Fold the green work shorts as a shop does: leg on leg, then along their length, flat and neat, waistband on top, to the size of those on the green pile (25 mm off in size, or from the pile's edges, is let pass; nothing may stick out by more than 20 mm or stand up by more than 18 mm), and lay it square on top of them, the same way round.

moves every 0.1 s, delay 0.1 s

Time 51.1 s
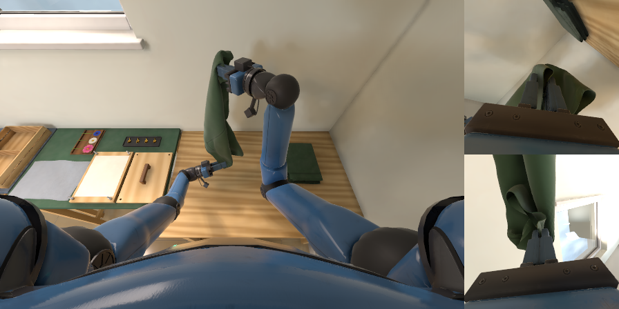C557 R491569374437521575423500436004e536631301 L491691361595488530481553582018e442643286 E500557

L500500499500500500491
L500500499500500500491
L500500500500500500495
hold
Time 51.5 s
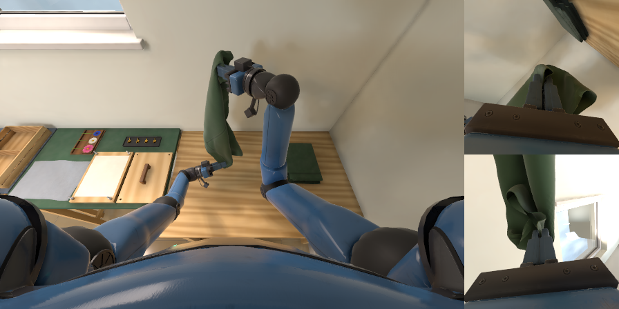C557 R491569374437521575423500436004e536631301 L491691361595488530481554582007e441642286 E500557

hold
L500499499
hold
hold
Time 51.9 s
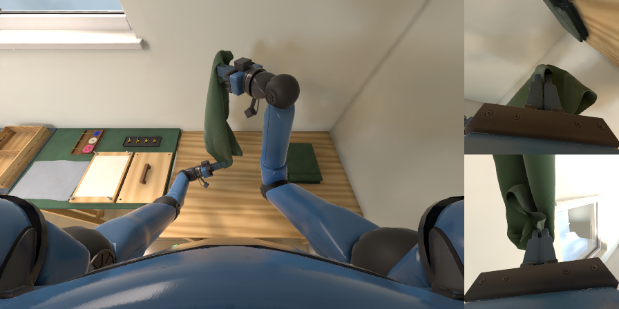C557 R491569374437521575423500436004e536631301 L491691360595488530481553582007e441643286 E500557

hold
hold
hold
hold
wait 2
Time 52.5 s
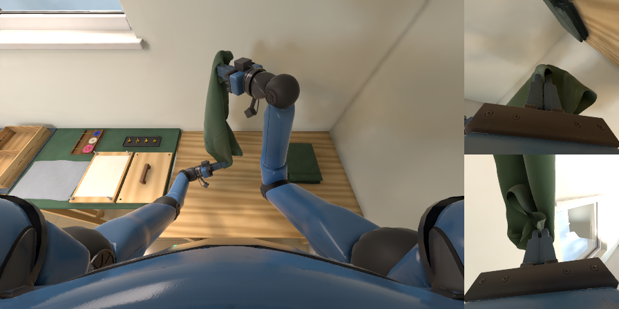C557 R491569374437521575423500436004e536631301 L491691360595488530481554582007e441643285 E500557

hold
hold
hold
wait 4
R512502498 L491493501506498505500
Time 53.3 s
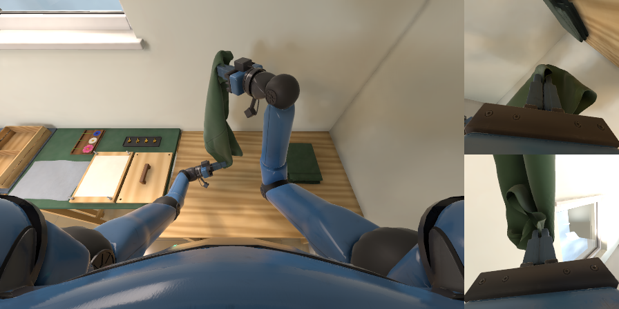C557 R491569374437521575423500436004e536631301 L491691360595488530481554582007e441643285 E500557

R523506497500500500500 L482486502513497510500
R527507497499500499500 L478483501515497512500
R527507497499500499500 L479482501515497512500
R526508497499500499500 L480482502515496511500
